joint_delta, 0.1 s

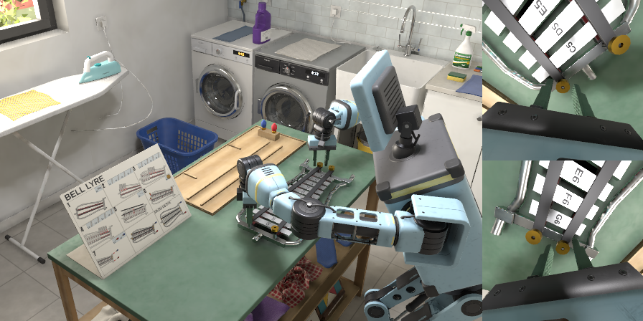R joints 92 84 -57 128 -88 96 121, 370 -393 65, -1 1 -100, 98 20 -1, 37. L joints 120 5 -87 59 -91 93 -117, 608 20 65, 0 0 -100, -16 99 0, 37. Torso joints 379. Base. Camera 408 1421 1145, 14 -85 -51, -99 -16 0

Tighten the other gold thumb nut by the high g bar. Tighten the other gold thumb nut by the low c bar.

R500500500500500500495500 L501500500500500501510500 B500500500
